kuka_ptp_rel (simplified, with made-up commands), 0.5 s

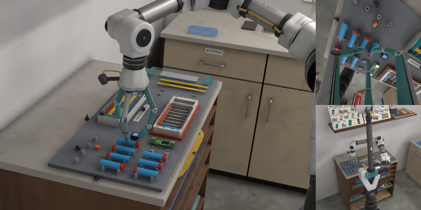R joints 116 21 -113 88 -69 76 -33, 545 7 67, -1 1 -100, 4 -100 -1, 38, tips 0 -26 199, 22 12 199, -23 13 200. Torso joints 271. Base. Camera 109 1169 757, 27 -86 -43, -94 -33 7

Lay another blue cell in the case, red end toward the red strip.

PTP_REL {A1 -1.12, A2 -1.72, A3 -0.53, A4 -1.62, A5 -0.50, A6 -0.38, A7 -0.21}
GRIP(38.4)
SET_base({forward 0.1, left -0.4, turn_left 0.02})
